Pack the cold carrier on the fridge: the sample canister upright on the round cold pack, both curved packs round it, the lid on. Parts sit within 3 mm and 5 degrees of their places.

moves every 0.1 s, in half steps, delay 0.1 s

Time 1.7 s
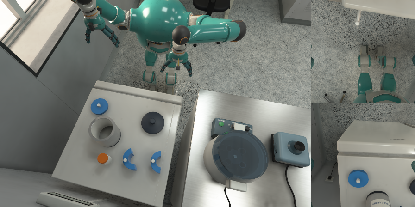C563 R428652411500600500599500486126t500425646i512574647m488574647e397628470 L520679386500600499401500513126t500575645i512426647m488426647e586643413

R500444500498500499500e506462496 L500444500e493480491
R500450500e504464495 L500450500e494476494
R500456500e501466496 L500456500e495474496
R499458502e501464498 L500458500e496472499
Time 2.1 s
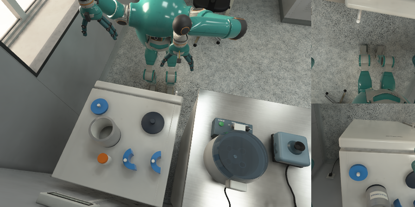C563 R428641412500600500599500486126t500425646i512574647m488574647e398620470 L520668386500600498401500513126t500575645i512426647m488426647e585638411

R499458502e500462500 L500456500e496470499
R501456504497500501500e499460504 L499458502e496468501
R501446509496500501500e502454513 L499456502e495466502
R501438515494500500500e504450520 L500456500e497466503
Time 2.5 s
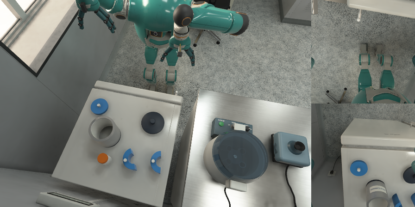C563 R428631412500600498599500486126t500425646i512574647m488574647e398612470 L520659386500600498401500513126t500575645i512426647m488426647e584632411

R503432522491500501500e503446527 L500456500e497466503
R504432525491500501500e503446529 L500460500e497468503
R503426527491500501500e505442534 L500462500e497468503
R503426529491500501500e503444533 L501466498e496470505
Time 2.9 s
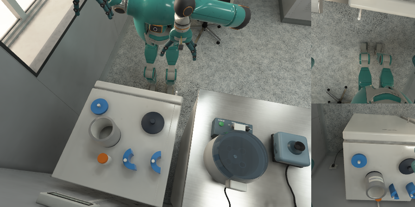C563 R429616417499600492599500486126t500425646i512574647m488574647e398600475 L520649386500600498401500513126t500575645i512426647m488426647e583624412

R503438527491500501500e497448533 L501476498e498474506
R500466517e495466521 L499492497502500501500e497490501
R501488504497500501500 L499502497e497502497
L499506497e498510495
